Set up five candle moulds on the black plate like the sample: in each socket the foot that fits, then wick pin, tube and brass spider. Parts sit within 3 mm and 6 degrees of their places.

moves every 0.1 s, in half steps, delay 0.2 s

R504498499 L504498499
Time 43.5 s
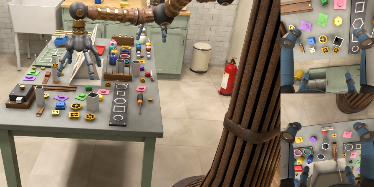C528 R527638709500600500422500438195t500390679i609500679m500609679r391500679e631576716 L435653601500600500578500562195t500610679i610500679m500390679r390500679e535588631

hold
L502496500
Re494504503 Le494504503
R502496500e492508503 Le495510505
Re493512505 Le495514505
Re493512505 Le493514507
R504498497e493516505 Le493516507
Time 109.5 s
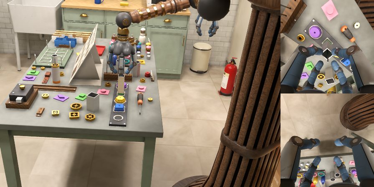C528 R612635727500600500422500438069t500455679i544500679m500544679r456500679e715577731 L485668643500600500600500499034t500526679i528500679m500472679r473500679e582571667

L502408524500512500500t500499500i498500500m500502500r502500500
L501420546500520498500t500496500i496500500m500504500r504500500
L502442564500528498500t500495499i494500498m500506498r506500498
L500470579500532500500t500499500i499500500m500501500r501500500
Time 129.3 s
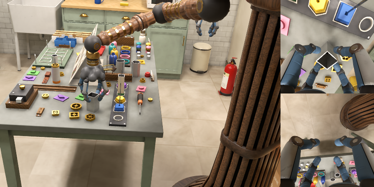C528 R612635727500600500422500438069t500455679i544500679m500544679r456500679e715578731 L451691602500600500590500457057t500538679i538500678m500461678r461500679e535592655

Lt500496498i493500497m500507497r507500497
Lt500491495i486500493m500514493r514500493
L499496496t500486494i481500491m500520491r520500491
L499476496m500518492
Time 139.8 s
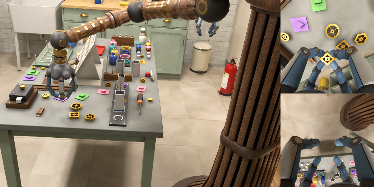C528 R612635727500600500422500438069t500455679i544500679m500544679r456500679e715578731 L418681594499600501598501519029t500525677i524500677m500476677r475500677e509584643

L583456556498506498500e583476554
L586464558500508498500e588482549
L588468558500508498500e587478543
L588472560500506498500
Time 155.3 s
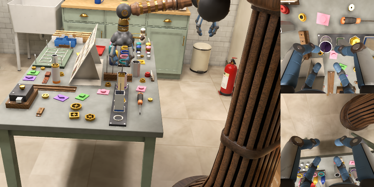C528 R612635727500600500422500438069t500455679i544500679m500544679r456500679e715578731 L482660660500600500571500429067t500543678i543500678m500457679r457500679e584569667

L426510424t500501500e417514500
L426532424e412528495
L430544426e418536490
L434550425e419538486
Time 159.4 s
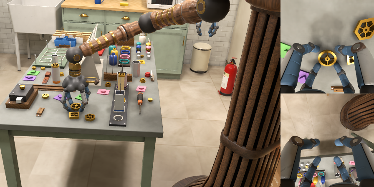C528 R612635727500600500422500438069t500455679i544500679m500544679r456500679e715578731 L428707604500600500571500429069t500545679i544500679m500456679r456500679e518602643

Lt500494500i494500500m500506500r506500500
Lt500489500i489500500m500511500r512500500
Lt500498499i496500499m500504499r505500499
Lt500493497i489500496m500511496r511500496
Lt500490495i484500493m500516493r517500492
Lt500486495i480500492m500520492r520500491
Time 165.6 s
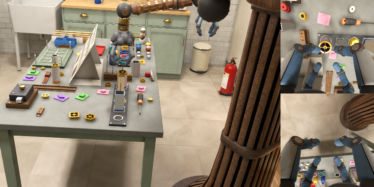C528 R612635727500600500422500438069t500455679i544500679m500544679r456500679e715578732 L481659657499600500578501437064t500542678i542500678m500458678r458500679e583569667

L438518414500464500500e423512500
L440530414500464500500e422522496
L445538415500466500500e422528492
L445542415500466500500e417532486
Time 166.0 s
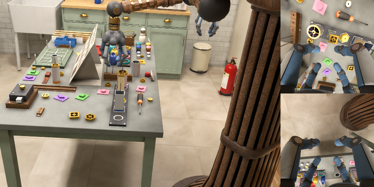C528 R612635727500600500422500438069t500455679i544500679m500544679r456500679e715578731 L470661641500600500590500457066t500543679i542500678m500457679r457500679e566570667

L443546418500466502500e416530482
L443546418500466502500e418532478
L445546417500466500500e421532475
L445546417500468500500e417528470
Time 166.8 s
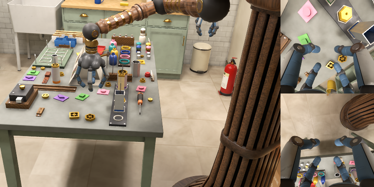C528 R612635727500600500422500438069t500455679i544500679m500544679r456500679e715578731 L444682603500600500599500511066t500543679i542500678m500457679r457500679e529583655

L446552421500468502500e425530449
L450554427500470500500e433532447
L463548445500478502500e453530457
L479540467500488502500e475526471
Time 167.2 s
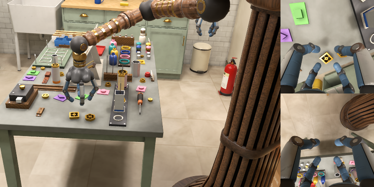C528 R612635727500600500422500438069t500455679i544500679m500544679r456500679e715578731 L433694586501600500594499535066t500543679i542500678m500457679r457500679e512590643

L492522487500494502500e490514487
hold
L502498500
hold
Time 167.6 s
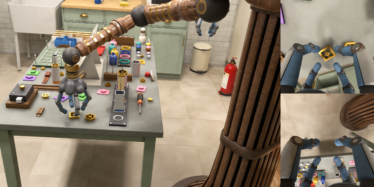C528 R612635727500600500422500438069t500455679i544500679m500544679r456500679e715578731 L430700582500600501591500541066t500543679i542500678m500457679r457500679e508593639

L502502498t500497500i498500501m500503500r502500501
L502510498t500497499i497500499m500504499r503500499
L502518498t500492497i490500497m500511496r510500497
L502524498t500499500i499500500m500501500r501500500
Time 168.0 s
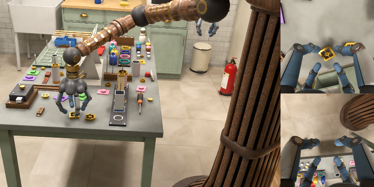C528 R612635727500600500422500438069t500455679i544500679m500544679r456500679e715578731 L430700582500600500591500541063t500541679i542500679m500458679r458500679e508593639

L500526498t500501501m500498501
L500522498i504500502
L502514498
L502506498t500501500
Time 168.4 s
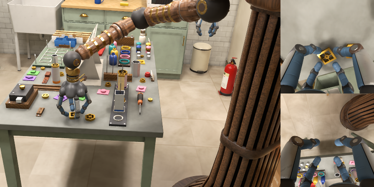C528 R612635727500600500422500438069t500455679i544500679m500544679r456500679e715578731 L430706582500600500591500541058t500539679i539500678m500461678r461500679e508597638

hold
hold
Lt500497500i497500500m500502500r503500500
L500500498t500491500i492500500m500508500r508500500
Lt500488500i488500500m500512500r512500500
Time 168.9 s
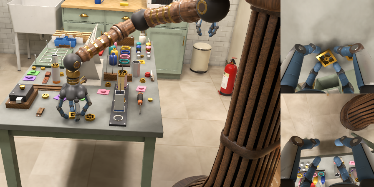C528 R612635727500600500422500438069t500455679i544500679m500544679r456500679e715578731 L430707582500600500591500541060t500540679i540500679m500460679r460500679e508597638

Lt500499499i498500499m500502499r502500499
Lt500496497i492500496m500508496r508500496
Lt500491494i485500492m500515492r515499492
L500494498t500486494i480500491m500519491r520499491
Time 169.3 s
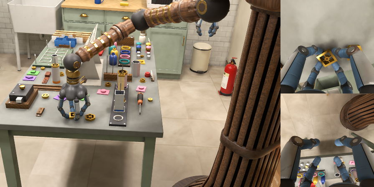C528 R612635727500600500422500438069t500455679i544500679m500544679r456500679e715578731 L430707582500600500591500541048t500533679i534500679m500466679r466500679e508597638

L502476498t500488495m500518492e501482508
L506454499e504470516
L517430504500502500500e514464526
L528412508e523456535
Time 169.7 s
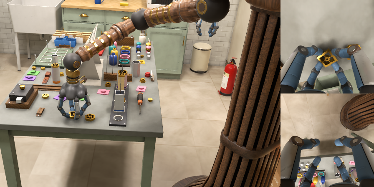C528 R612635727500600500422500438069t500455679i544500679m500544679r456500679e715578731 L430704582500600500591500541043t500531677i531500678m499468677r468500677e509594639

L542410512500504498500m501517492e534454539
L555414514500506498500e543454542
L563422517500508500500e553458545
L572430519500508498500e559460544
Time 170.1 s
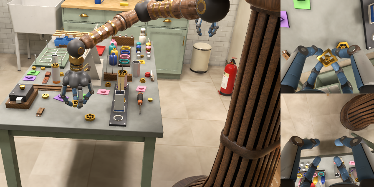C528 R612635727500600500422500438069t500455679i544500679m500544679r456500679e715578731 L439684585499600500593501538043t500531677i531500678m500468677r468500678e516584648

L576436521500508498500e563460541
L578440523500508498500
L582444522500508498500
L584448524500510498500
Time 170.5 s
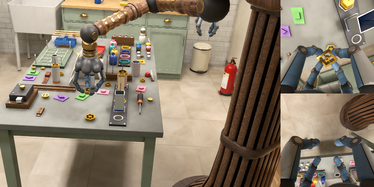C528 R612635727500600500422500438069t500455679i544500679m500544679r456500679e715578731 L455669590499600500595501532043t500531677i531500678m500468677r468500678e530575658

L586454523499510496500e581468530
L586458523499508496500e583466526
L584472524500508498500e588478521
L578488521500508498500e586486517
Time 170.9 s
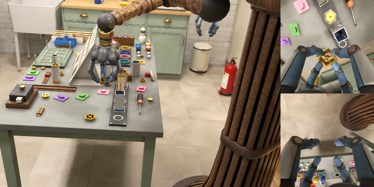C528 R612635727500600500422500438069t500455679i544500679m500544679r456500679e715578731 L471660595499600500597501526043t500531677i531500678m500468677r469500678e549568665

L555514514500506498500e556500508
L527532506500504498500
L508526499
hold
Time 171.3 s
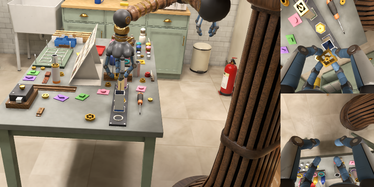C528 R612635727500600500422500438069t500455679i544500679m500544679r456500679e715578731 L486661600499600500598501521043t500531677i531500678m500468677r469500678e562568667

hold
hold
hold
hold
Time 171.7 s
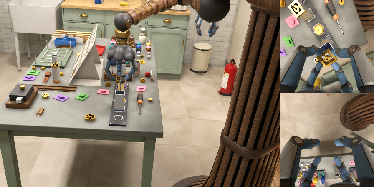C528 R612635727500600500422500438069t500455679i544500679m500544679r456500679e715578731 L486662600500600500598500521043t500531677i531500678m500468677r469500678e562569667

L500510500500506500500
L500520502500510500500
L500524502
L500524498
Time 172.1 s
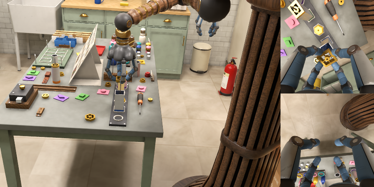C528 R612635727500600500422500438069t500455679i544500679m500544679r456500679e715578731 L486664601500600499599500517043t500531677i531500678m500468677r469500678e562571667

L499532496
L497540494i482502491
L497542492
L497542492e491520495
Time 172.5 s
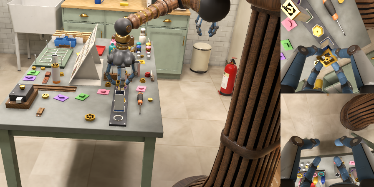C528 R612635727500600500422500438069t500455679i544500679m500544679r456500679e715578731 L486671601500600499599500516043t500531677i531500678m500468677r469500678e562576666

L497530494e493512497
L499518496
L502512498
L502510498502502500500
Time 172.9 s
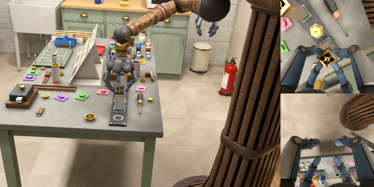C528 R612635727500600500422500438069t500455679i544500679m500544679r456500679e715578731 L485678600500600499599500516043t500531677i531500678m500468677r469500678e561580665

hold
L499502496
hold
hold
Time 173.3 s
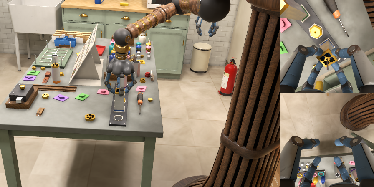C528 R612635727500600500422500438069t500455679i544500679m500544679r456500679e715578731 L485680600500600500599500516043t500531677i531500677m500468677r469500677e560581665

Lt500491496i486501494m501513495r514500494
L502500498t500497499i495500498m500504498r505500498
Lt500501500i501500500m500499500r499500500
L500498498t500501500i501500500m500499500r499500500
L500488498t500502500i501500500m500499500r498500500
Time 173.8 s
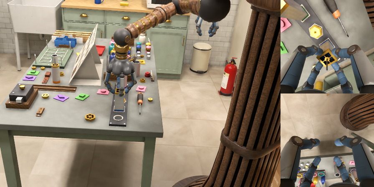C528 R612635727500600500422500438069t500455679i544500679m500544679r456500679e715578731 L485680600500600500599500516044t500532678i532500678m500467677r468500678e560581665

L499476496t500502500i501500500m500499500
L501462496
L499456496t500502500i502500500m500499500r498500500
L499472496t500502501i503500501m500498501r497500501
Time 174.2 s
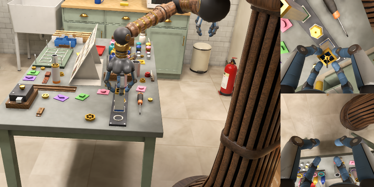C528 R612635727500600500422500438069t500455679i544500679m500544679r456500679e715578731 L485675600500600500599500516049t500534678i534500678m500466678r466500678e561578666

L500490498t500502501i503500501m500497501
Lt500502501r498500501
L499500496i502500500
Lt500501500
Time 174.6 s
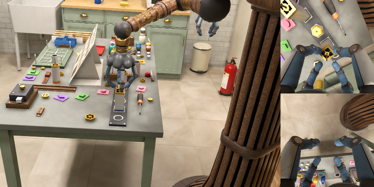C528 R612635727500600500422500438069t500455679i544500679m500544679r456500679e715578731 L486671600500600500599500516053t500537679i536500679m500464678r463500679e561576666

Lm500499500
L499500496
Lr499500500
hold
L499500496
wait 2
